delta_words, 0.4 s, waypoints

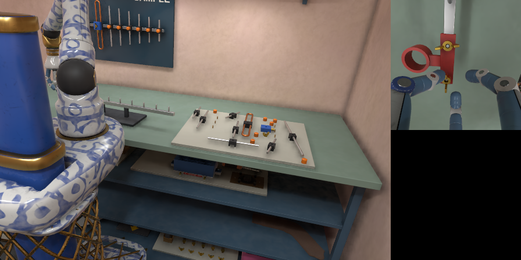R -610 394 1264, 0 100 -1, -69 -1 -72, 35, tips 0 -26 147, 22 12 147, -22 12 147. Base. Camera 500, 2 41 91, 100 -6 0

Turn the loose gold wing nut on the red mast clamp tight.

R left 26 away 6 cw 54 tipright 1 close 2t500501500i500500500m500500500 B500500500
